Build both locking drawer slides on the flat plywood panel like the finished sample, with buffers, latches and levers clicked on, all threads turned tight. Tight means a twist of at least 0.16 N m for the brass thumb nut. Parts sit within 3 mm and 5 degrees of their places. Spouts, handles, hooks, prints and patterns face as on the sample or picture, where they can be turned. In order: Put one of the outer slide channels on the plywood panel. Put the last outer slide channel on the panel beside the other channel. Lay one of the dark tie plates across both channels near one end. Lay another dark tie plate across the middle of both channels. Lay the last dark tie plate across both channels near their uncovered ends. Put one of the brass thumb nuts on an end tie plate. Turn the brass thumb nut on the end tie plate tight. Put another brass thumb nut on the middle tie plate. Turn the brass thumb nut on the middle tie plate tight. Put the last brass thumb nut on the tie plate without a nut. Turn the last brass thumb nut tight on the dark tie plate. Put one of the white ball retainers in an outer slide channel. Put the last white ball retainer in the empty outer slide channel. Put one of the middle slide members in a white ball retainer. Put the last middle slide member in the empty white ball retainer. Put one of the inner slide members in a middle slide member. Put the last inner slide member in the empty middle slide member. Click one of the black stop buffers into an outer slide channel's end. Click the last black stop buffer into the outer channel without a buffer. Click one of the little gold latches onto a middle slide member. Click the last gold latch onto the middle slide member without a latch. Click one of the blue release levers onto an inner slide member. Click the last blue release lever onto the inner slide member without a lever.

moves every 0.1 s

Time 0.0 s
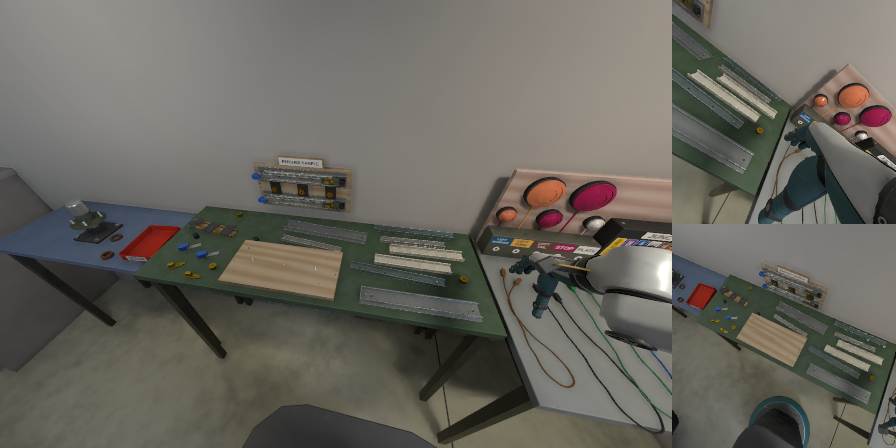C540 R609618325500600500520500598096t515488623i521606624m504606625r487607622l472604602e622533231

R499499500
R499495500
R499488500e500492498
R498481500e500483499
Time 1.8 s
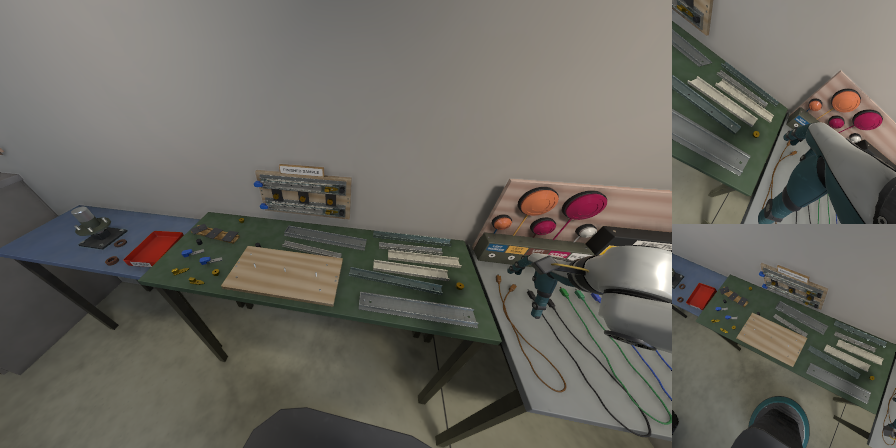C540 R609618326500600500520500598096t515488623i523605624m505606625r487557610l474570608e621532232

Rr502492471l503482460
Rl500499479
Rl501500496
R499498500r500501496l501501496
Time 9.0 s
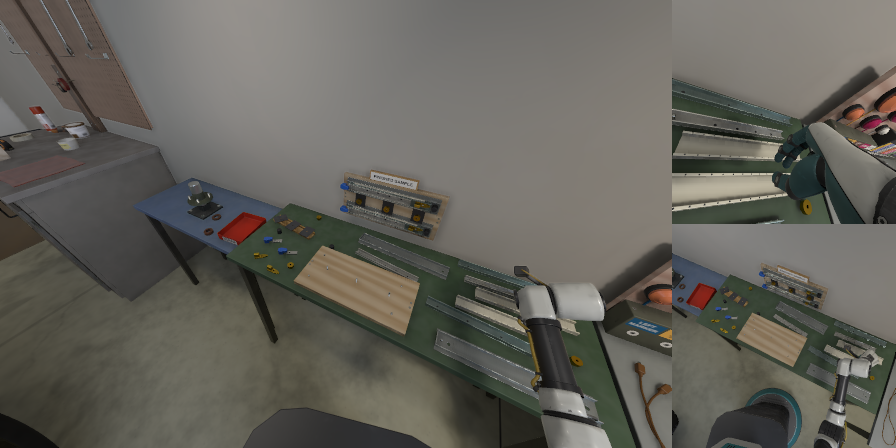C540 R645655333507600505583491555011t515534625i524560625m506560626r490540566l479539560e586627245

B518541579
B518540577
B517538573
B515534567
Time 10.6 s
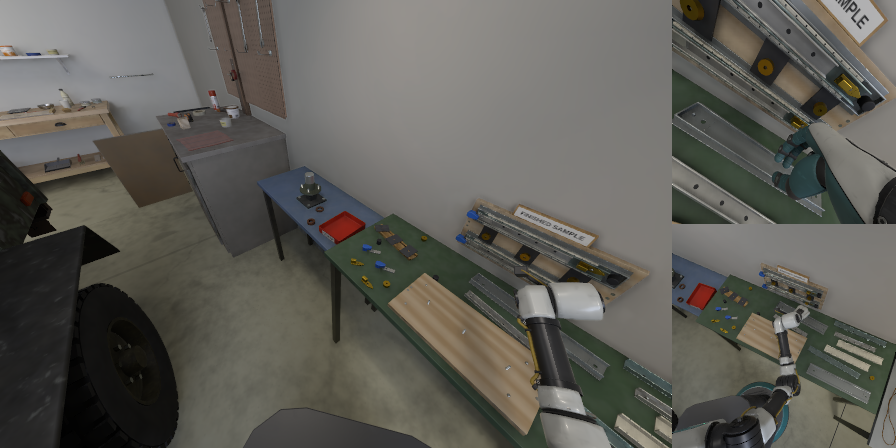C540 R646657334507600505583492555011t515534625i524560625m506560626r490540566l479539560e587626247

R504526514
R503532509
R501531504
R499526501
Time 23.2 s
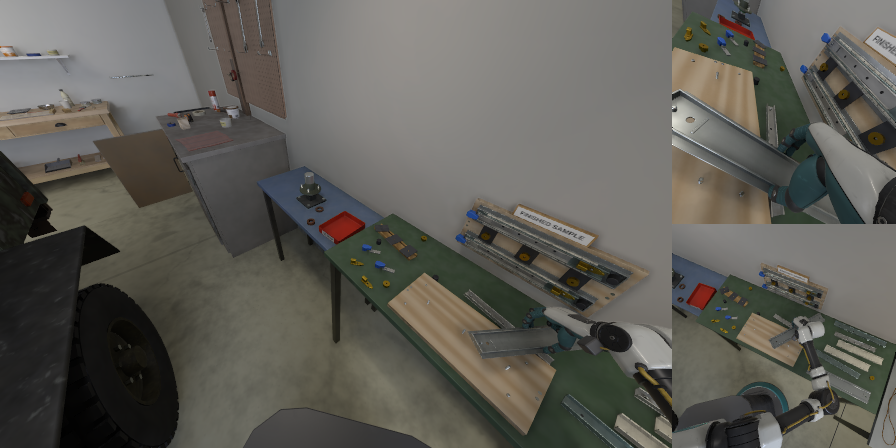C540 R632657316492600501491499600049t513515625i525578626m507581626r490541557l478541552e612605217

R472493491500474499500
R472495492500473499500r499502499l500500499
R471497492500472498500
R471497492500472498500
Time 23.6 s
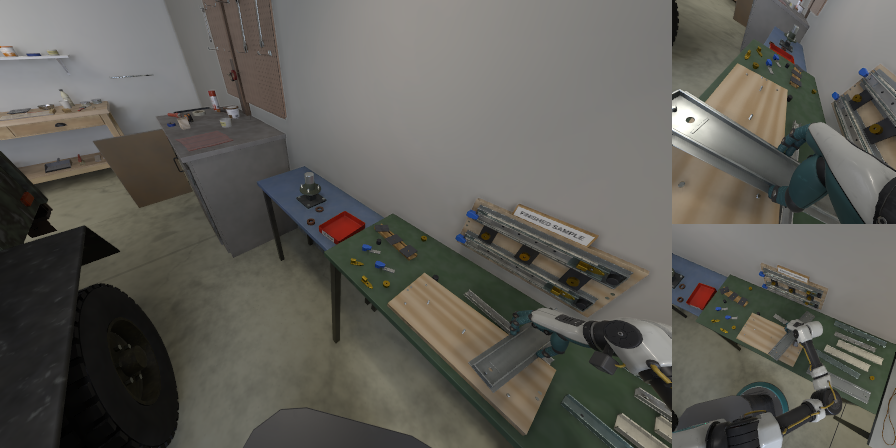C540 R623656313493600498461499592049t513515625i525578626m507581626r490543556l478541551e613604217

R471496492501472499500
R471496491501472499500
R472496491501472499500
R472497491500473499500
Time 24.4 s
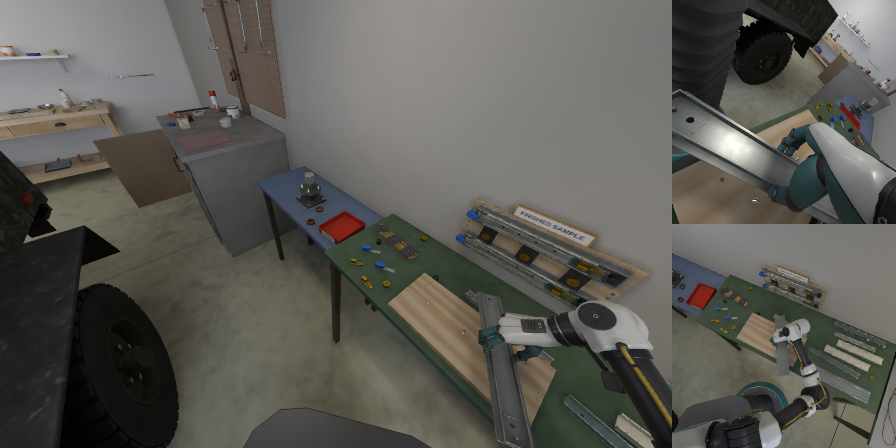C540 R602657306499600498408500540049t513515625i525578626m507581626r490543556l478541551e606614224

R474496491501475500500
R478497492501478500500
R483497494501484500500
R489497497500491500500
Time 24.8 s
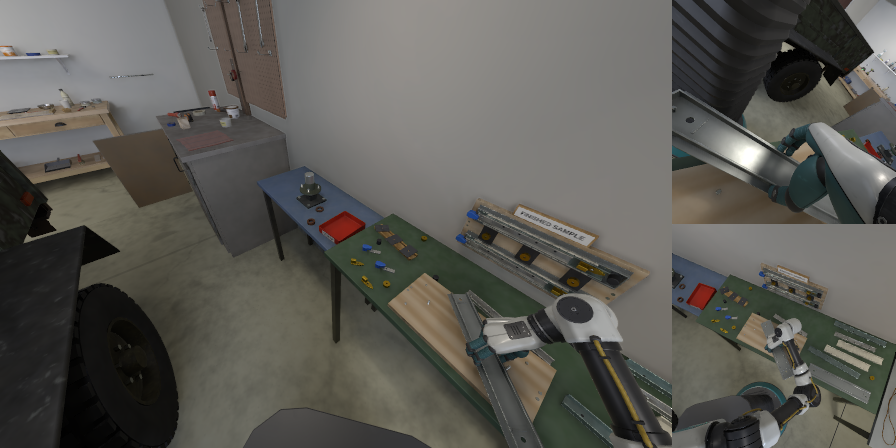C540 R593657303500600499400500508049t513515625i525578626m507581626r490543556l478541551e600620229

R495496499500496500500
hold
hold
hold
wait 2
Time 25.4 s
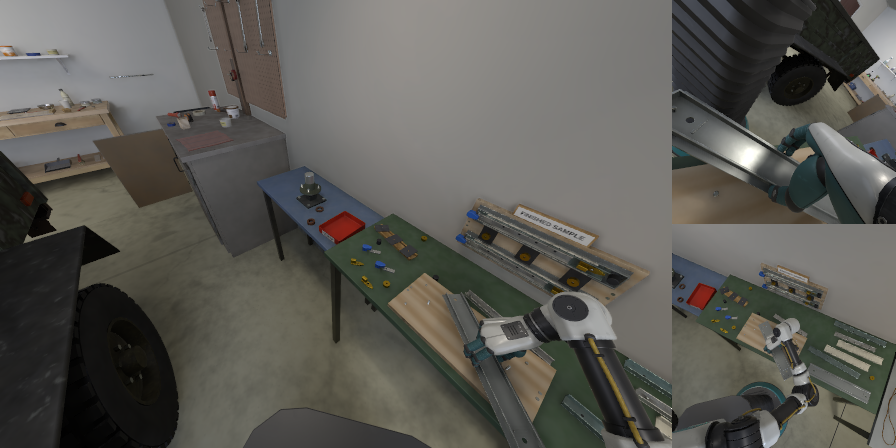C540 R591656302500600499400500503049t513515625i525578626m507581626r490543556l478541551e599620230

B498497505
B495493513
B492488522
B489483531
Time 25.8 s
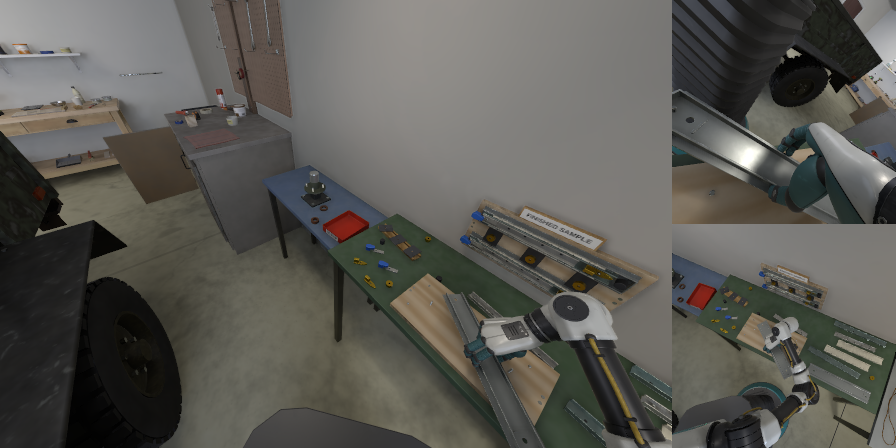C540 R592656302500600499400500503049t513515625i525578626m507581626r490543556l478541551e600620229

R500497498 B486478539
B484474546
B483471552
B481468558
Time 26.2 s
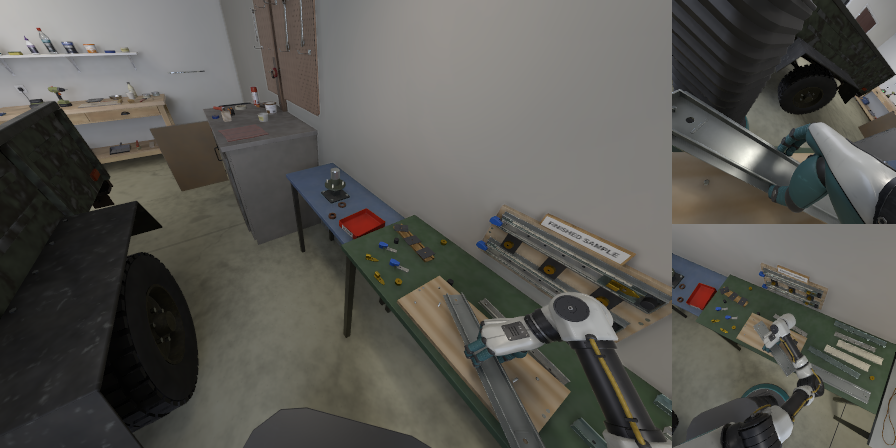C540 R592657302500600499400500503049t513515625i525578626m507581626r490543556l478541551e601620230

B479466563
B478464565
B478463566
B478462567
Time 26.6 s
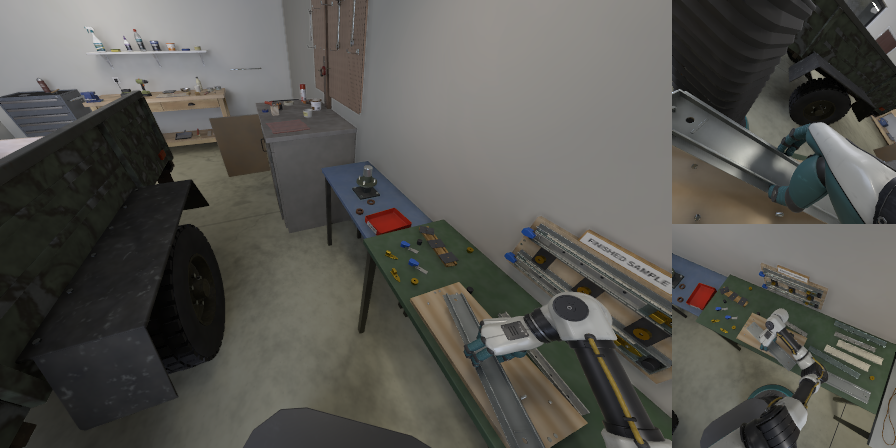C540 R592656302500600499400500503049t513515625i525578626m507581626r490543556l478541551e600620230

R499497500 B479463566
B479465563
B480467560
B482470554
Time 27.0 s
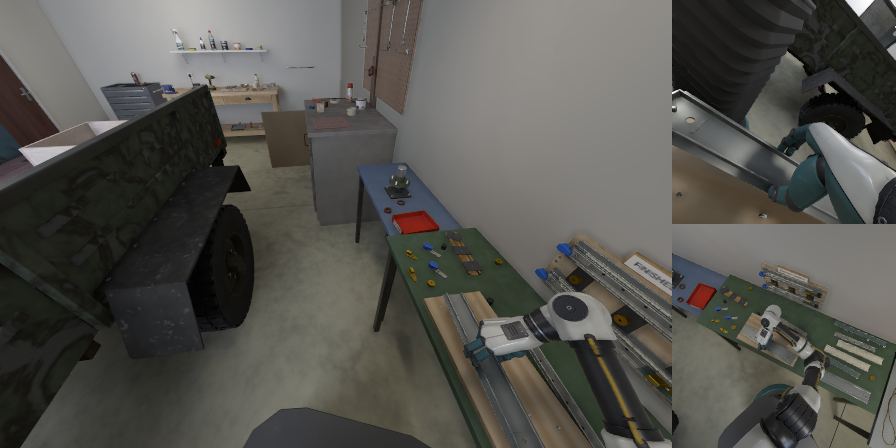C540 R591657302500600499400500503049t513515625i525578626m507581626r490543556l478541551e600620231

B484474547
B486478541
B489483533
B492487525
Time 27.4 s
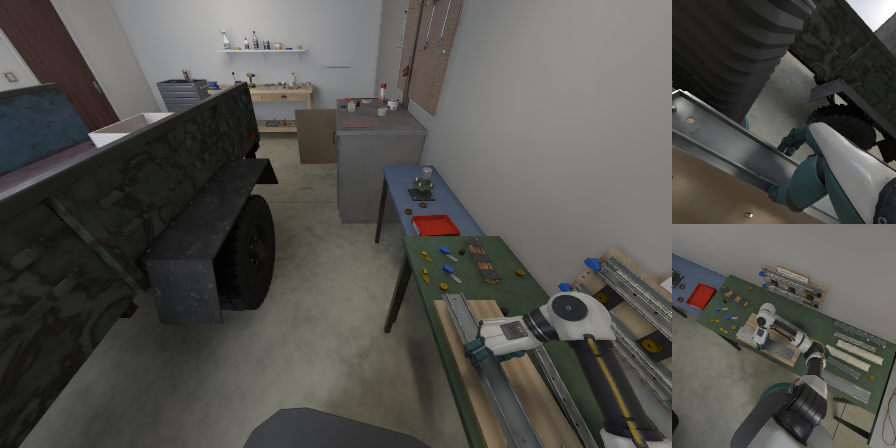C540 R591656303500600499400500503049t513515625i525578626m507581626r490543556l478541551e599621231

B495492515
B497496506
hold
hold
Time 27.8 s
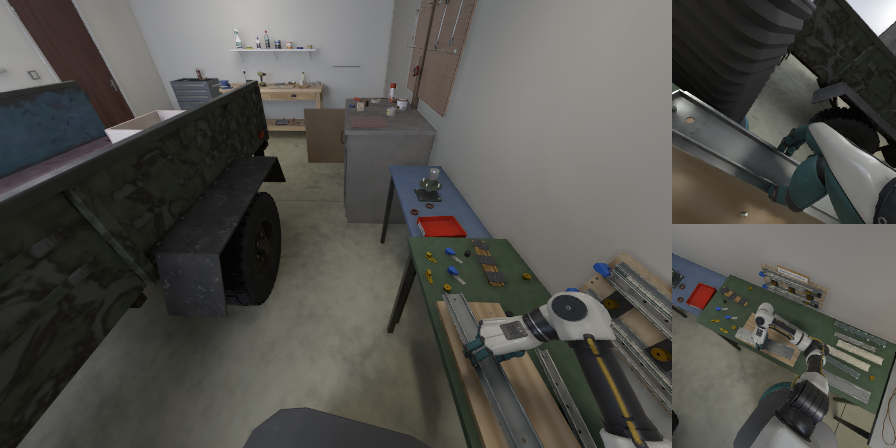C540 R591656302500600499400500503049t513515625i525578626m507581626r490543556l478541551e598621230

hold
hold
hold
R500500496501503500500
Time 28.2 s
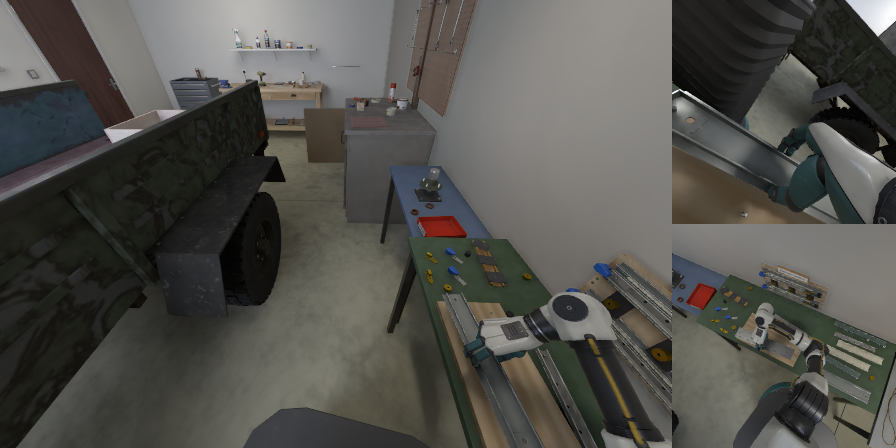C540 R591656302500600499400500503049t513515625i525578626m507581626r490543556l478541551e599620230

R501505493501505500500
R501513492501505500500
R500519495500503500500
R499520498500502500500
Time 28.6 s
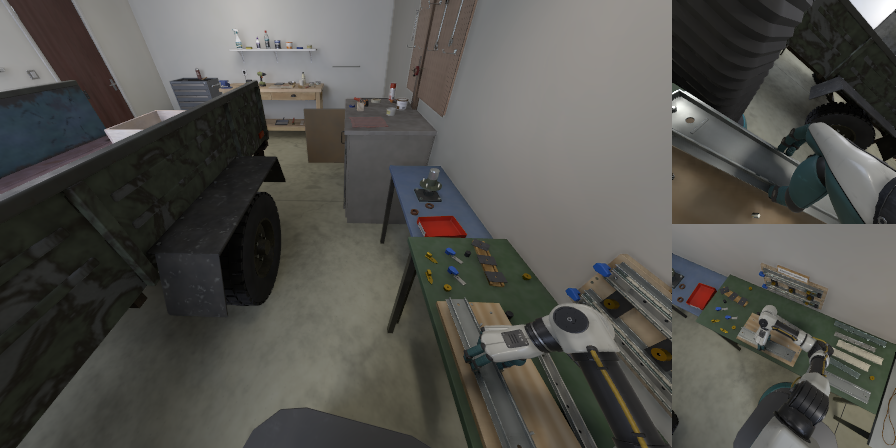C540 R592661300500600500400500508049t513515625i525578626m507581626r490543556l478541551e600620225

R498516500
R499510500
R499505500
R499501500
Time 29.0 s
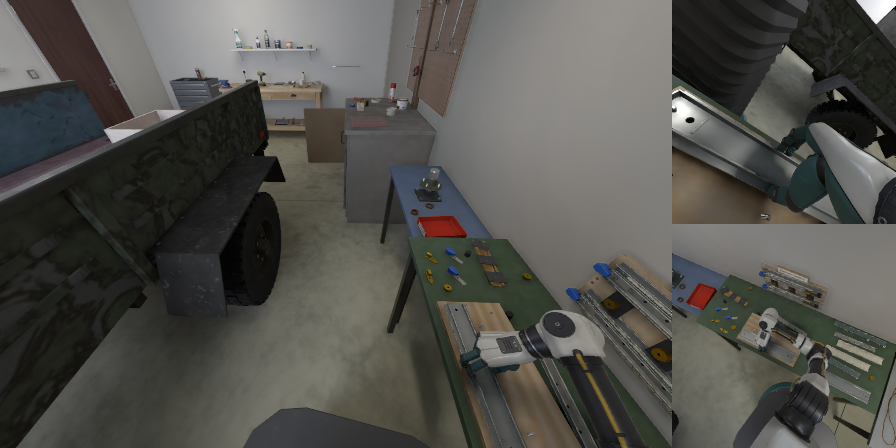C540 R592668300500600500400500509049t513515625i525578626m507581626r490543556l478541551e597623225

hold
hold
hold
R498497500
R498498500500499499500
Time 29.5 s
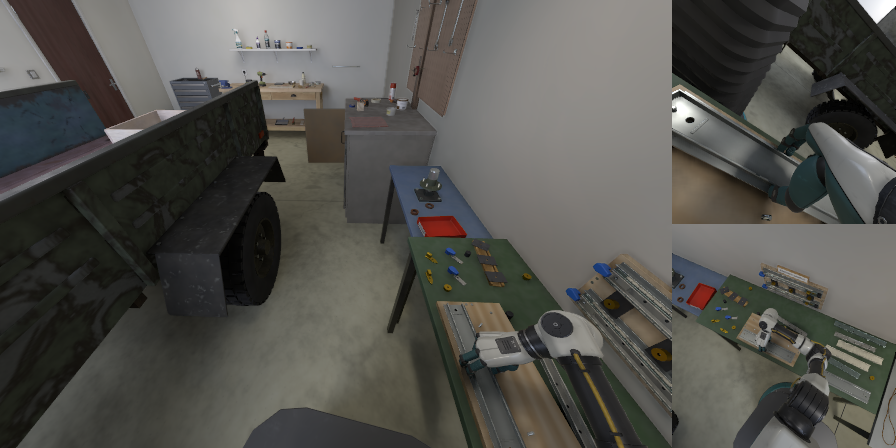C540 R592668300500600500400500509049t513515625i525578626m507581626r490543556l478541551e596623225

R498500499
R499500499
R499501500
R499500500
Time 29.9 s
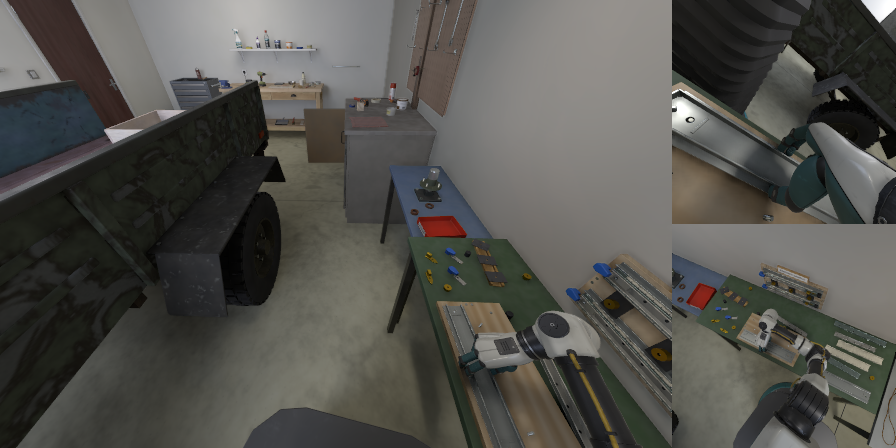C540 R592670300500600500400500508049t513515625i525578626m507581626r490543556l478541551e595624226

R499500500
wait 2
R499500500t506543485
Rt504534491i497483497m499482495r500499502l500499501
Rt503512498i498496499m499494498r500497506l501498506
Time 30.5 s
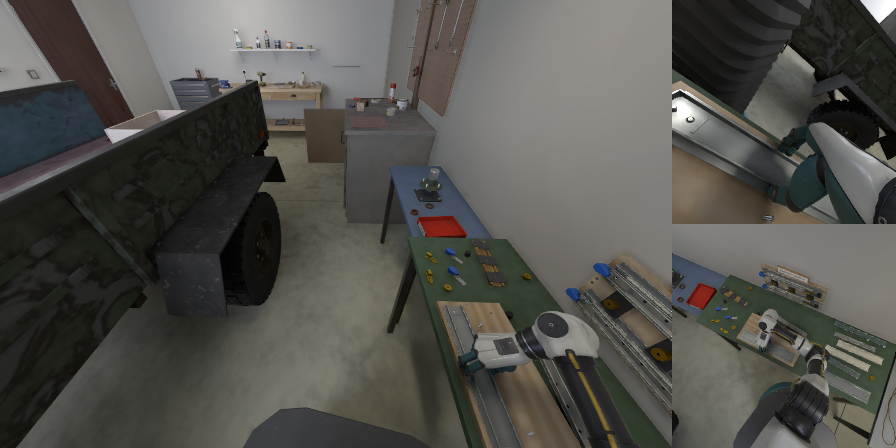C540 R592670300500600500400500508049t513515625i525578626m507581626r490543556l478541551e595624226

Rt502497500i499505500m499502500r500498507l501498505
Rt502494500i500506500m499503500
Ri500507500r500500502l500500502
Rt502494500i500506500m500502500r500500502
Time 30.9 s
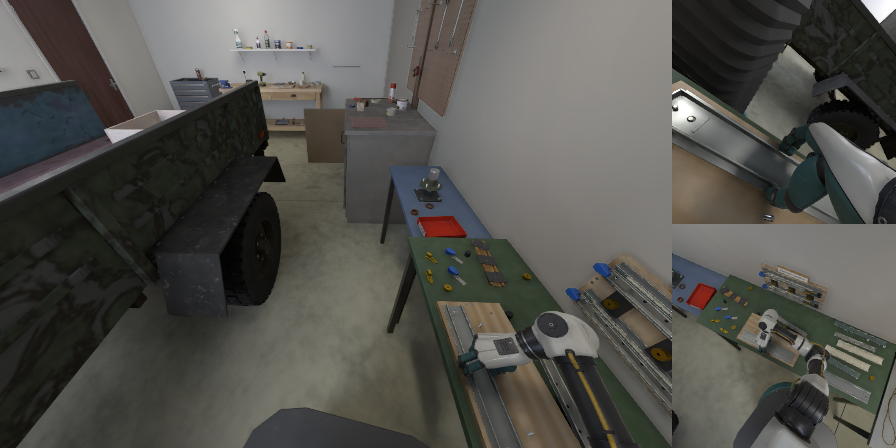C540 R592670300500600500400500508057t515511625i524583626m506583625r490541563l478539556e595624226

Rt501496499i500502500r500500502l500500502
R499498500i500499500r500500502
R499491500t500500499r500500502l501500502
R499483500t500505500m500498500
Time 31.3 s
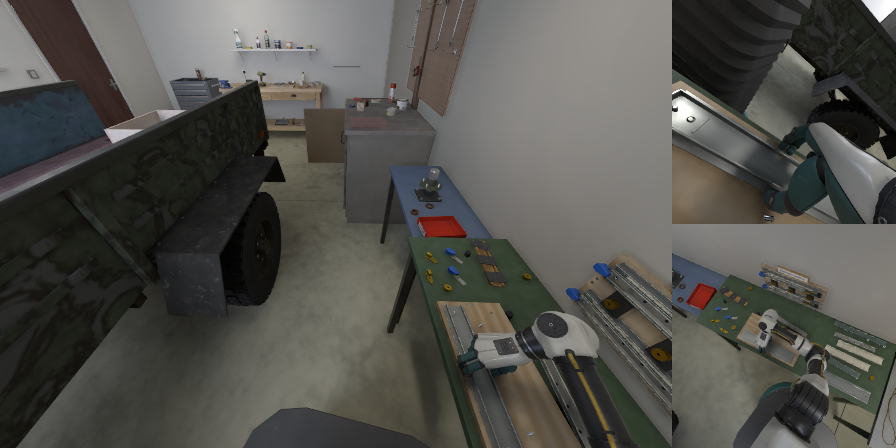C540 R592670300500600500400500508062t516508624i524584625m506584625r490541565l478539558e595624226

R499472500t500502501m500499500r500499501
R499466500
R499469500
R499479500
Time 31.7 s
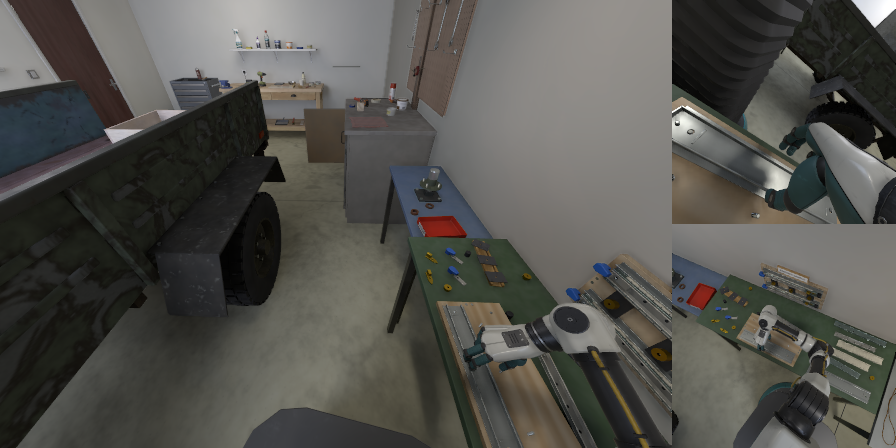C540 R592659300501600500400501508059t515510625i524584625m506583625r490540566l479539559e601619225

R498489500
hold
hold
hold
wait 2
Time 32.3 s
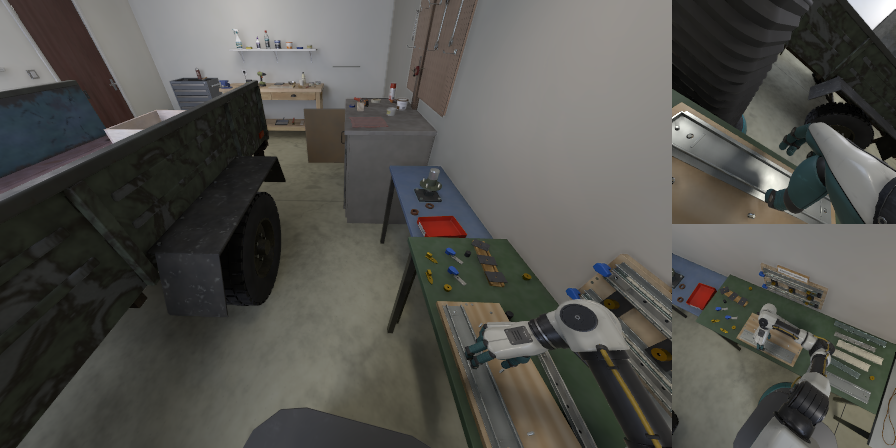C540 R592656300501600500400500508059t515510625i524584625m506583625r490540566l479539559e603617225

R500500500
hold
hold
hold
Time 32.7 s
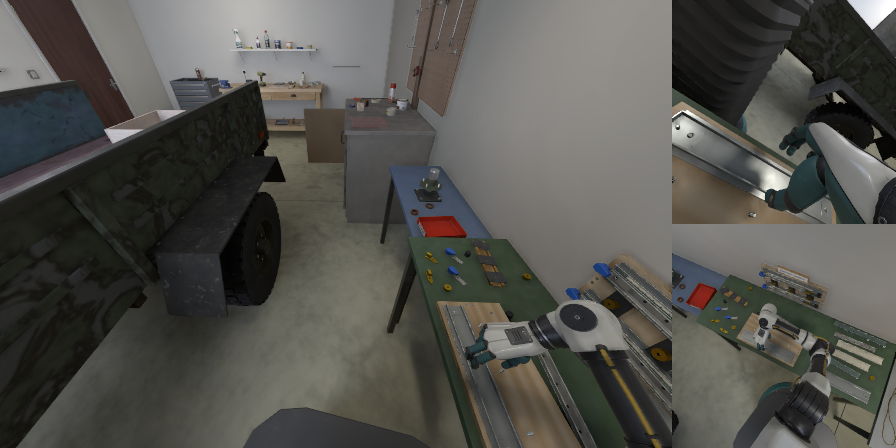C540 R592657300500600500400500508059t515510625i524584625m506583625r490540566l479539559e602618225

R500498503500508500500t500499500i500501500m500502500
R502498506500516500500
R505499508500528500500
R508499510500536500500
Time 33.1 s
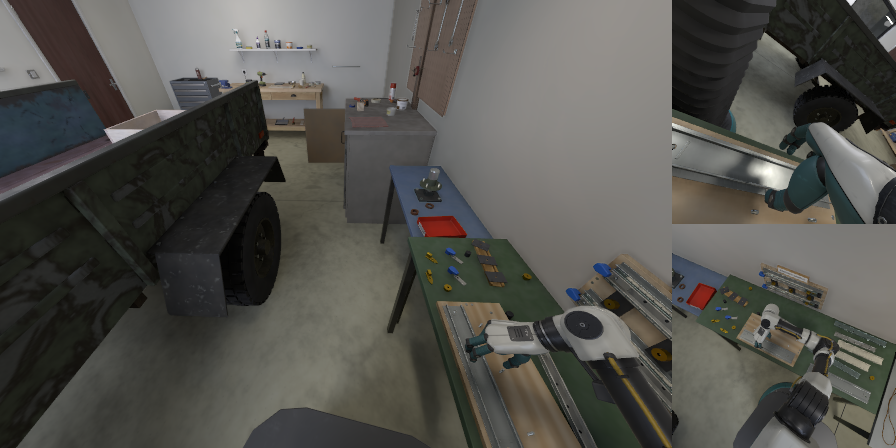C540 R593657302500600500406501534061t515509625i524585625m506585625r490540566l479539559e605615221

R509499512501541500500
R508498513501542500500
R508498513501543500500
R507498514500543500500
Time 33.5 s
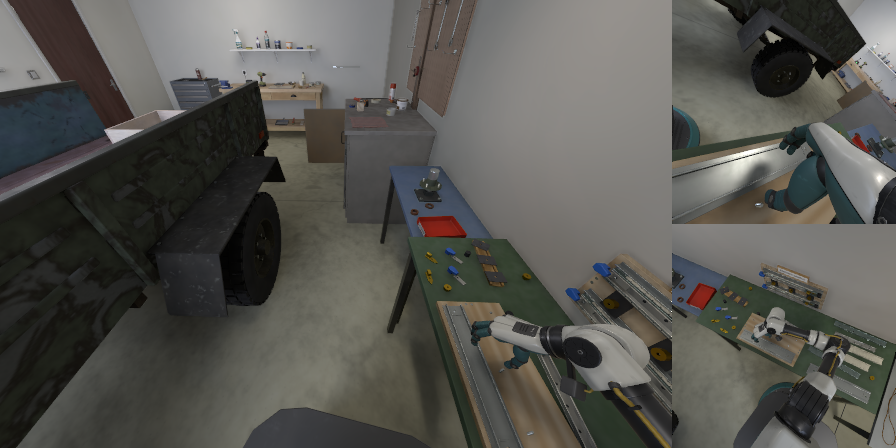C540 R597657307500600500433500574061t515509625i524585625m506585625r490540566l479539559e609609212

R508499514500543500500
R507499514501543500500
R508499514501543499500
R508499513500542499500
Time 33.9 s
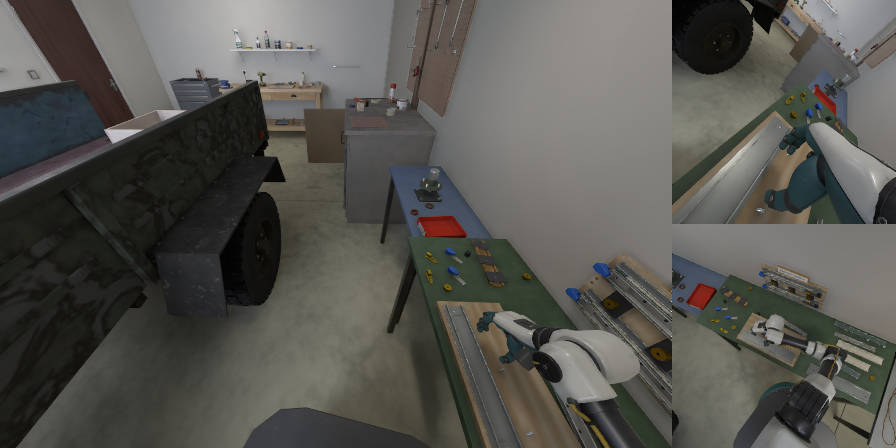C540 R600657312500600500484500599061t515509625i524585625m506585625r490540566l479539559e600618209

R507499512500539500500
R506499511500535500500
R504499508500525499500
R502499505499516499500
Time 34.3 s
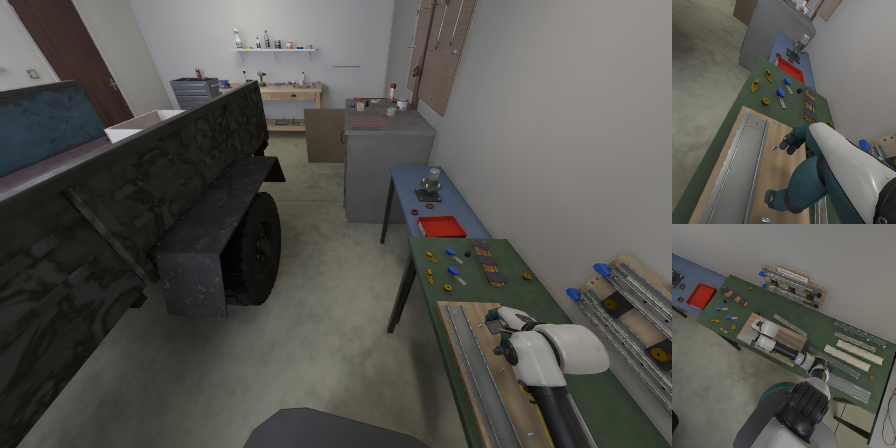C540 R604656316499600501532500595061t515509625i524585625m506585625r490540566l479539559e585631217

hold
R500499501500503499500
hold
R499499500500500500500
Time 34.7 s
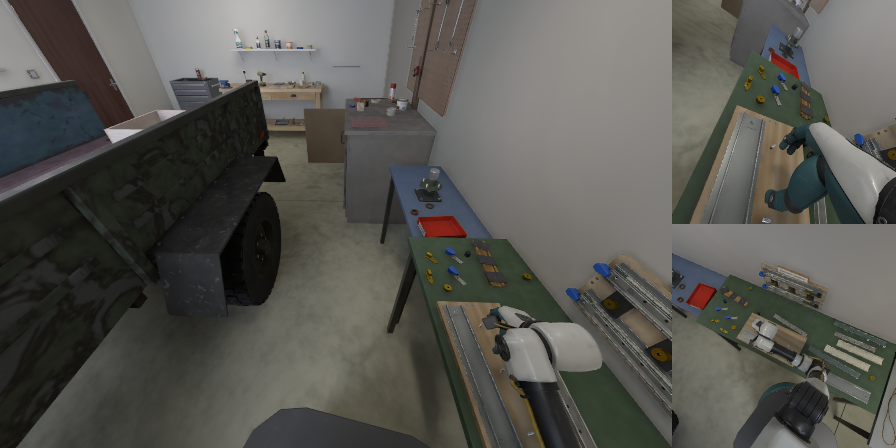C540 R604657317500600500537500593061t515509625i524585625m506585625r490540566l479539559e581633219

hold
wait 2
B500500498
B500502493
B500504484
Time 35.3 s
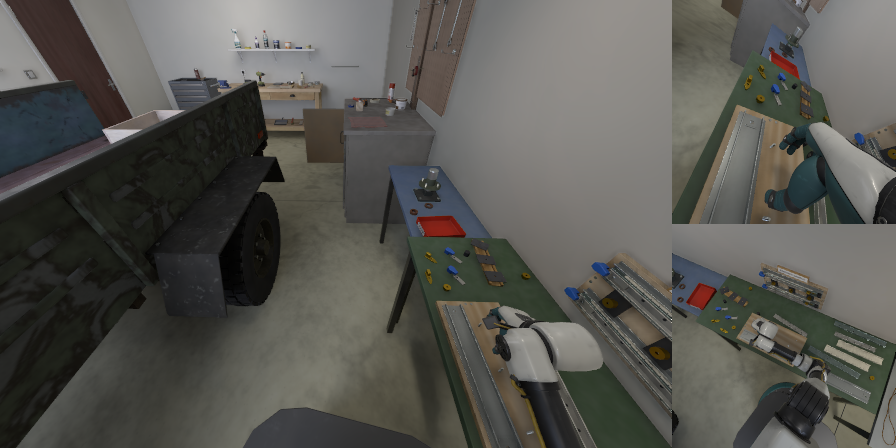C540 R604657317500600500536500593061t515509625i524585625m506585625r490540566l479539559e581633219

B499505476
B499507467
B499509460
B499511452
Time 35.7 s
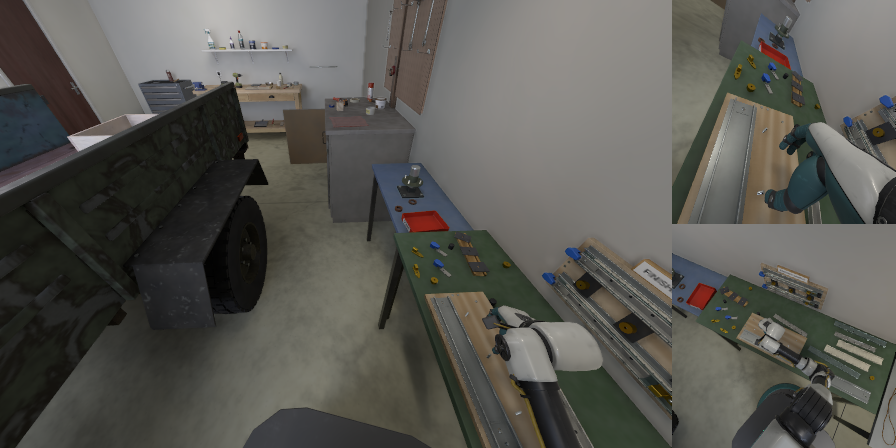C540 R604657317500600500536500593061t515509625i524585625m506585625r490540566l479539559e581633219

B499512446
B499513439
B499514434
B499515429
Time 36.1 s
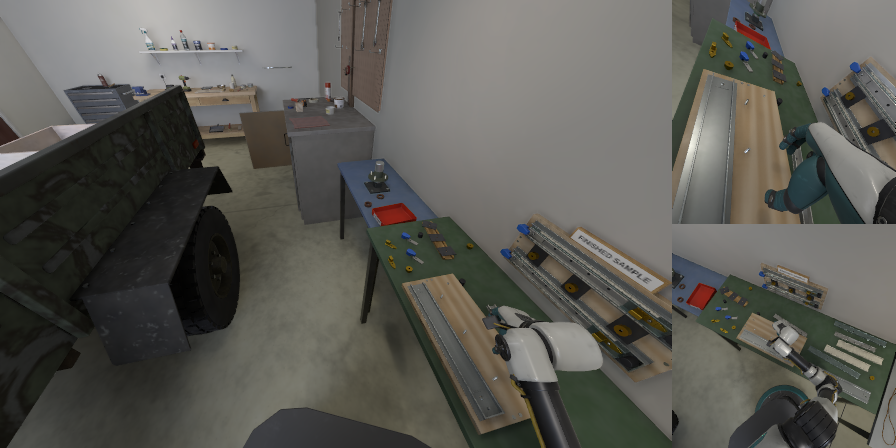C540 R604657317500600500536500593061t515509625i524585625m506585625r490540566l479539559e580633217

B499516425
B499517422
B499518418
B499519417
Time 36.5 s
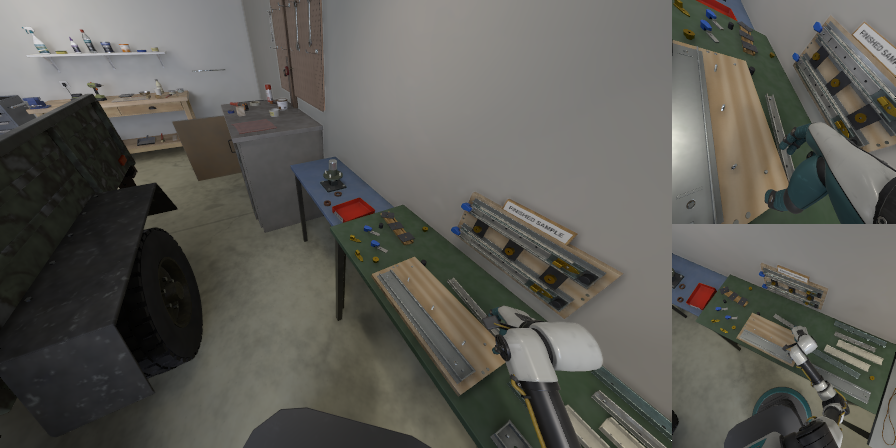C540 R604657317500600500536500593061t515509625i524585625m506585625r490540566l479539559e581633219

B499519417
B500518416
B500518417
B499518420
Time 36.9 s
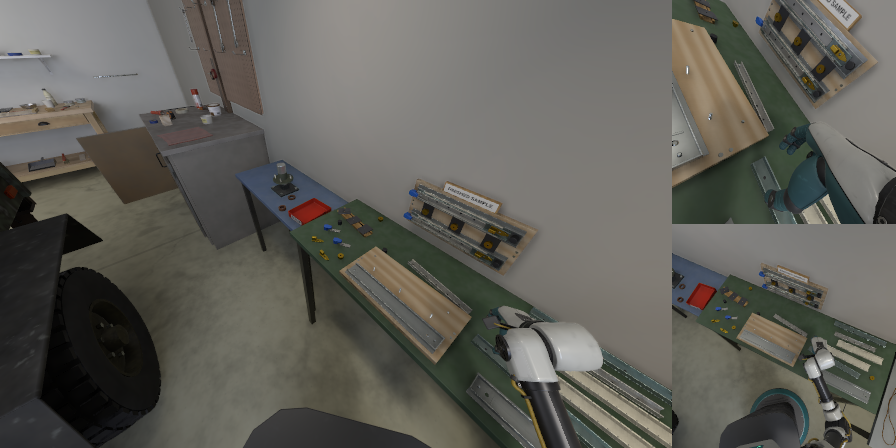C540 R604656317500600500536500593061t515509625i524585625m506585625r490540566l479539559e581633217

B499517422
B499516424
B499515428
B499515433
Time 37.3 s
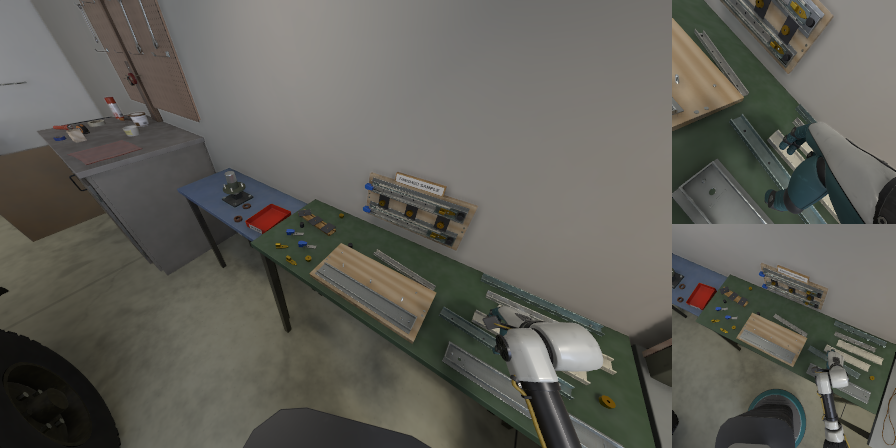C540 R604657317500600500536500593061t515509625i524585625m506585625r490540566l479539559e582633219

B499513440
B499512446
B499511452
B499509460
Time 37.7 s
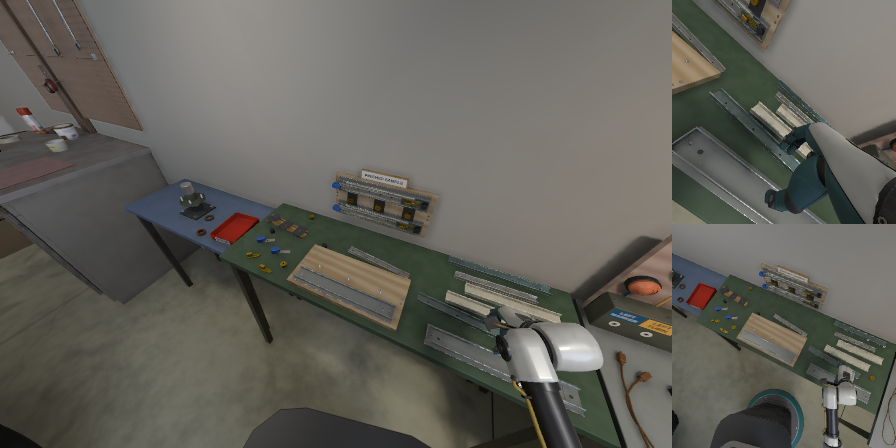C540 R604657317500600500536500593061t515509625i524585625m506585625r490540566l479539559e582633219

B499507467
B500505475
B500503483
B500502492
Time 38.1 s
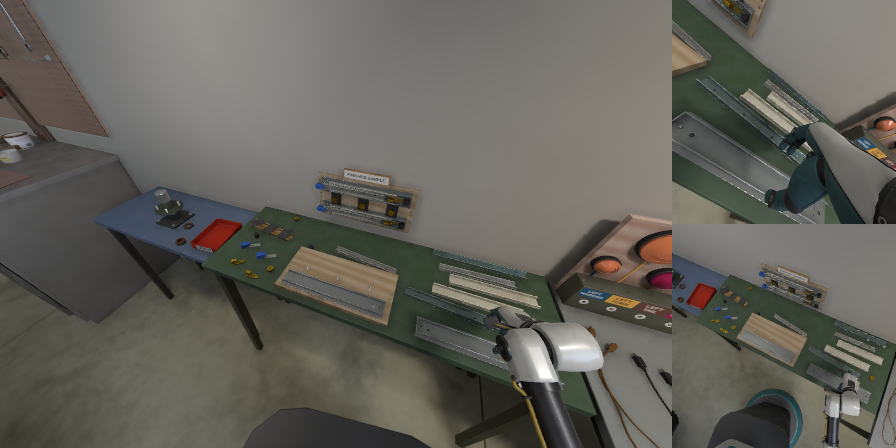C540 R604656317500600500536500593061t515509625i524585625m506585625r490540566l479539559e582633219

hold
hold
hold
hold
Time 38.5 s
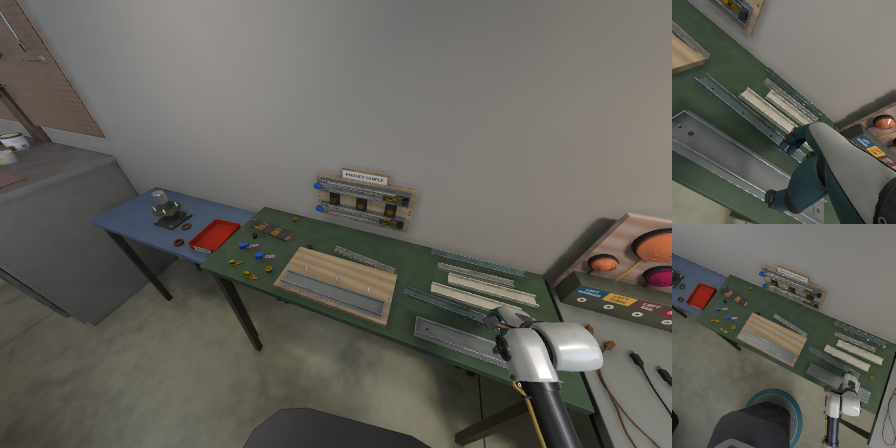C540 R604657317500600500536500593061t515509625i524585625m506585625r490540566l479539559e582633219

R496506503
R494514505500499500500
R494526504
R497532502
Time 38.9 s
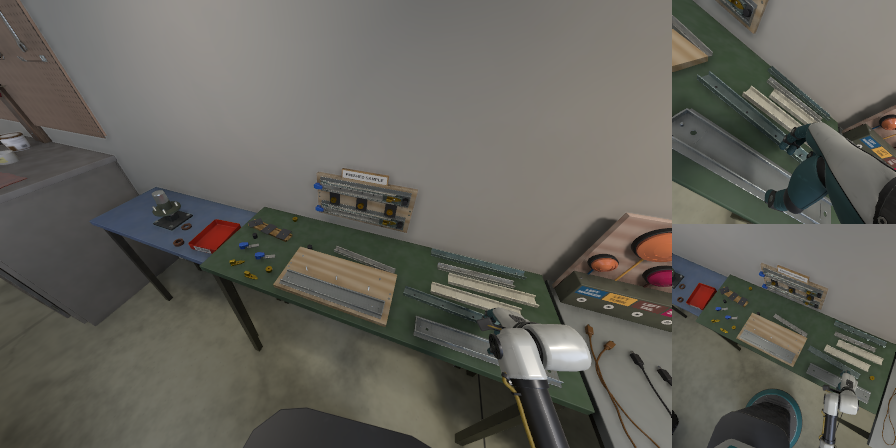C540 R603660318500600500536500593061t515509625i524585625m506585625r490540566l479539559e577635220

R499533500
R499526500
R499517500
R499510500
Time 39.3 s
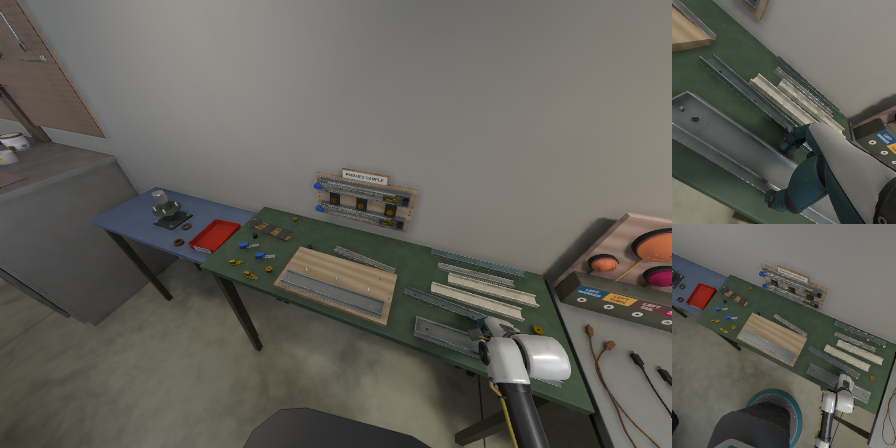C540 R603672318500600500535500594061t515509625i524585625m506585625r490540566l479539559e572637219

hold
hold
hold
R500499500t500504500i500495500m500495500
R500500500
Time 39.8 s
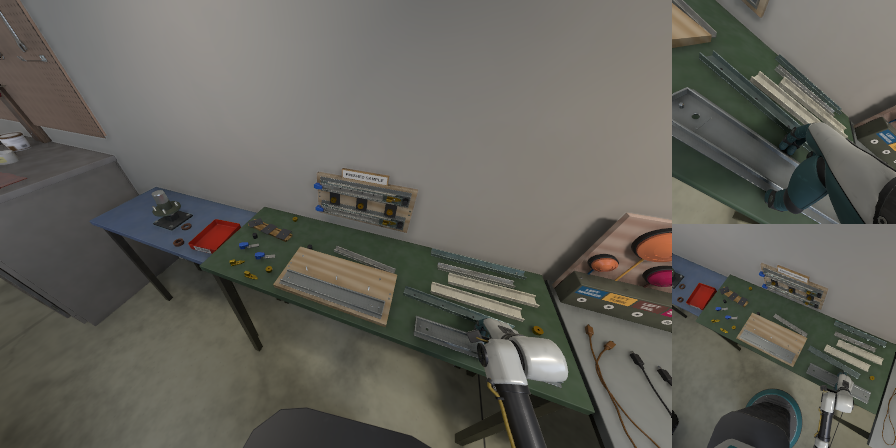C540 R603674318500600500536500593061t515509625i524585625m506585625r490540566l479539559e572637219

Ri500495500m500495500
Rt499504500i500495500m500499500
Ri500495500
Rt500504500i500499500
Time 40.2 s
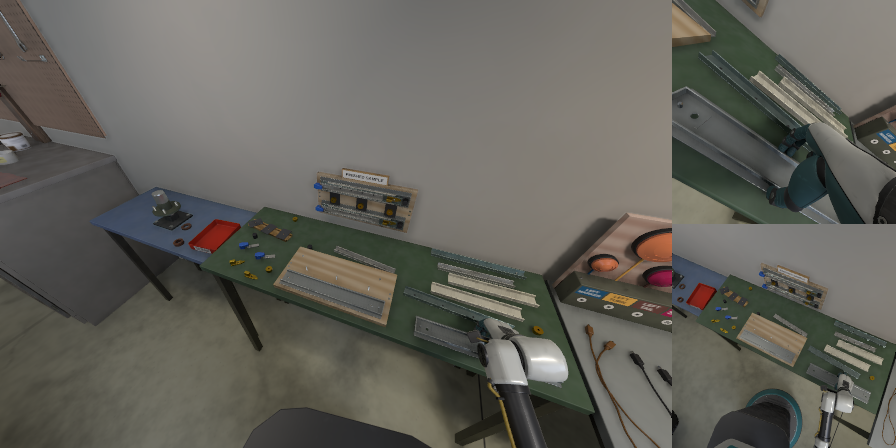C540 R603674318500600500535500593052t515513625i524579626m506582625r490540566l479539559e572637219

Rt500504500
Rt500500499
Rt501516497i499491499m500491498r500500499l500500499
Rt503532491i498482497m500483496r500500497l500500497
Rt504545484i498476494m499477493l501500497
R499498500r500500497
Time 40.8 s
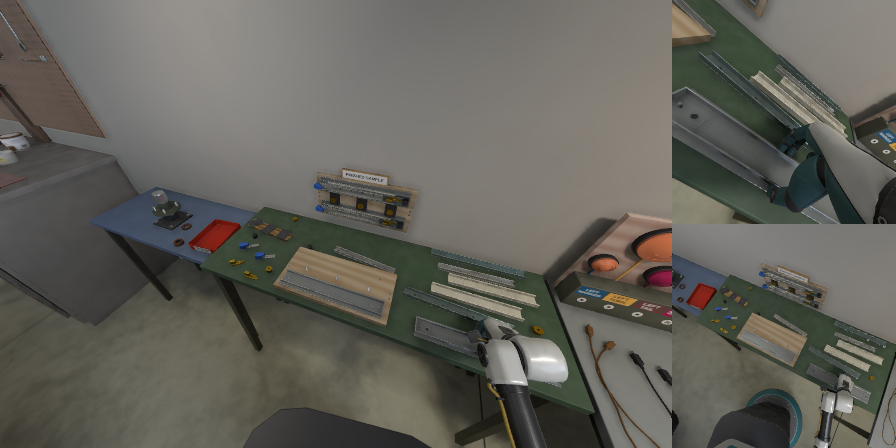C540 R603674318500600500536500593050t515515624i524579626m506582625r490540563l479539557e572637219

R499493500r500500497l501501498
R498485500l501500498
R498472501r500500497l500500498
R498463501r500501497l500500498
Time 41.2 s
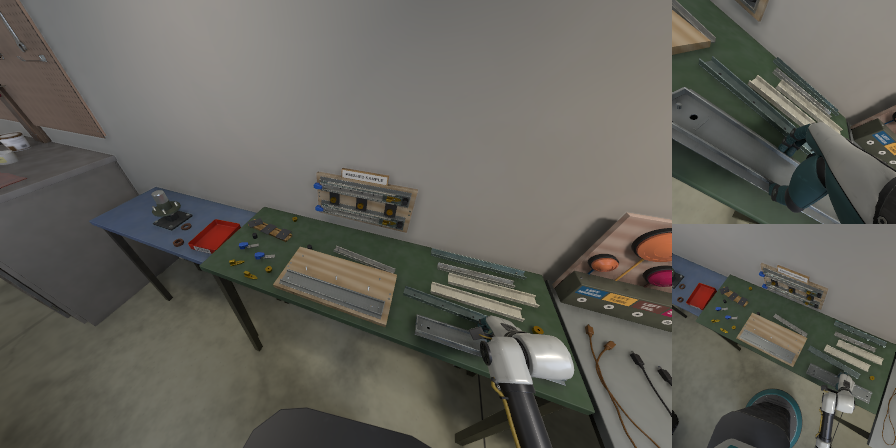C540 R602671317499600500536500593048t514518624i524579626m506582626r490540561l479540555e573637219

R499459501
R499464501t506542484r500501498l500501498
R499473501
R499484500r500501498l500501498
